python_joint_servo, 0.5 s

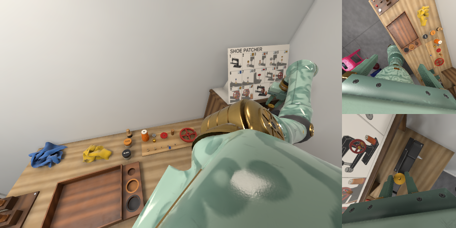R joints -49 43 111 64 83 -123 49, -149 -800 1067, -1 -26 -97, -99 10 -1, 31. L joints 139 12 -100 77 -91 125 -160, 410 38 1367, 0 0 -100, 0 -100 0, 110. Torso joints 407. Base. Head -60 42. Camera 85 -73 1451, 37 -64 -67, -87 -50 0
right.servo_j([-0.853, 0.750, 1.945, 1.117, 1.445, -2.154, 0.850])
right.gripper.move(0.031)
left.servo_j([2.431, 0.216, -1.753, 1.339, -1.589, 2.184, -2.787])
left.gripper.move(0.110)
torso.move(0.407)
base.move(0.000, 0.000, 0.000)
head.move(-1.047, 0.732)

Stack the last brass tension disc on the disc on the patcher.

right.servo_j([-0.837, 0.723, 1.933, 1.159, 1.465, -2.174, 0.875])
right.gripper.move(0.021)
